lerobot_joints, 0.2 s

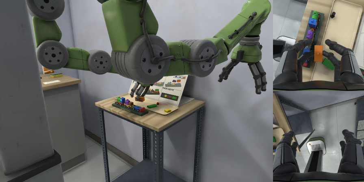R joints 13 12 62 46 126 150 -150, 591 -289 205, 14 9 -99, -19 -97 -12, 126, tips 18 -74 147, 18 74 147, -18 74 147, -18 -74 147. L joints -15 -1 65 32 99 140 -31, 509 198 76, -12 48 -87, 97 25 1, 34, tips 18 25 147, 18 -25 147, -18 -17 146, -18 18 145. Torso joints 773. Base. Camera -179 -492 389, 67 68 -28, 70 -71 -4
{"right_j1.pos": 13.5, "right_j2.pos": 11.8, "right_j3.pos": 61.9, "right_j4.pos": 46.5, "right_j5.pos": 125.9, "right_j6.pos": 149.9, "right_j7.pos": -150.2, "right_grip.pos": 100, "right_thumb_x.pos": 18.4, "right_thumb_y.pos": -73.8, "right_thumb_z.pos": 146.7, "right_index_x.pos": 18.4, "right_index_y.pos": 73.6, "right_index_z.pos": 146.7, "right_middle_x.pos": -18.4, "right_middle_y.pos": 73.6, "right_middle_z.pos": 146.7, "right_ring_x.pos": -18.4, "right_ring_y.pos": -73.6, "right_ring_z.pos": 146.7, "left_j1.pos": -14.6, "left_j2.pos": -1.1, "left_j3.pos": 65.2, "left_j4.pos": 31.8, "left_j5.pos": 99.1, "left_j6.pos": 139.5, "left_j7.pos": -30.5, "left_grip.pos": 27, "left_thumb_x.pos": 18.4, "left_thumb_y.pos": 25.1, "left_thumb_z.pos": 146.8, "left_index_x.pos": 18.4, "left_index_y.pos": -25.1, "left_index_z.pos": 146.9, "left_middle_x.pos": -18.4, "left_middle_y.pos": -17.2, "left_middle_z.pos": 145.7, "left_ring_x.pos": -18.4, "left_ring_y.pos": 17.6, "left_ring_z.pos": 145.3, "t1.pos": 773.4, "forward.pos": 0.0, "left.pos": 0.0, "turn_left.pos": 0.0}

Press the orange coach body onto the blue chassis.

{"right_j1.pos": 13.4, "right_j2.pos": 11.9, "right_j3.pos": 61.7, "right_j4.pos": 46.6, "right_j5.pos": 125.9, "right_j6.pos": 149.7, "right_j7.pos": -150.1, "right_grip.pos": 100, "right_thumb_x.pos": 18.4, "right_thumb_y.pos": -73.8, "right_thumb_z.pos": 146.7, "right_index_x.pos": 18.4, "right_index_y.pos": 73.6, "right_index_z.pos": 146.7, "right_middle_x.pos": -18.4, "right_middle_y.pos": 73.6, "right_middle_z.pos": 146.7, "right_ring_x.pos": -18.4, "right_ring_y.pos": -73.6, "right_ring_z.pos": 146.7, "left_j1.pos": -18.7, "left_j2.pos": -12.7, "left_j3.pos": 72.5, "left_j4.pos": 37.7, "left_j5.pos": 99.1, "left_j6.pos": 138.4, "left_j7.pos": -35.1, "left_grip.pos": 27, "left_thumb_x.pos": 18.4, "left_thumb_y.pos": 25.2, "left_thumb_z.pos": 146.8, "left_index_x.pos": 18.4, "left_index_y.pos": -25.2, "left_index_z.pos": 146.9, "left_middle_x.pos": -18.4, "left_middle_y.pos": -1.5, "left_middle_z.pos": 139.7, "left_ring_x.pos": -18.4, "left_ring_y.pos": 2.0, "left_ring_z.pos": 139.3, "t1.pos": 773.5, "forward.pos": 0.0, "left.pos": 0.1, "turn_left.pos": 0.0}
